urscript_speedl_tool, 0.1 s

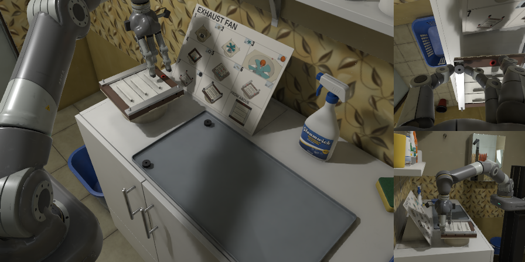R -184 681 1052, 1 100 -3, 52 -3 -85, 21, tips 0 -23 176, 30 95 176, 0 21 178, -30 95 177. Camera 809, -1 71 70, 100 2 0

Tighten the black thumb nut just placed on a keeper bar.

speedl(in_tool([0.002, -0.001, 0.006, -0.03, -0.13, 1.84]), a=5)
rq_move(246)
set_thumb([0.000, 0.000, 0.000])
set_index([0.000, 0.000, 0.000])
set_middle([0.000, 0.000, 0.000])
set_ring([0.000, 0.000, 0.000])
